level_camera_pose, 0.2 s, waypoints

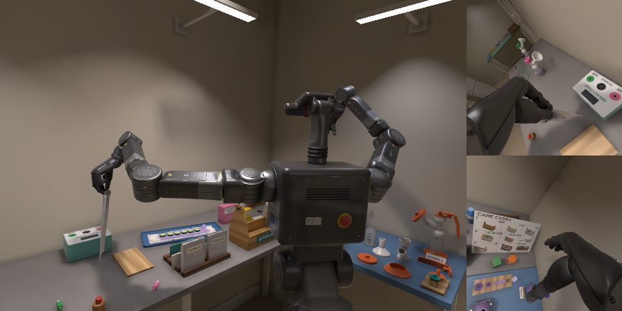R 513 34 1352, 0 100 0, -13 0 99, 96, tips 15 -12 123, 21 106 124, 4 106 125, -13 107 122, -28 104 102. L -516 285 991, 0 100 1, 85 0 53, 0, tips 14 -35 127, 23 -46 124, 7 -48 126, -10 -43 56, -22 -42 51. Base. Camera 597, 0 13 99, 100 -3 0
R628509588500600500487500599096t500500500i500500500m500500500r500500500l500500500 L371571498500600501585500553000t500500500i500500500m500500500r500500500l500500500 B500500500

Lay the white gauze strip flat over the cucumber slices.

R628508588 L378570510503600501588497548000t502480494i499503498m499506497
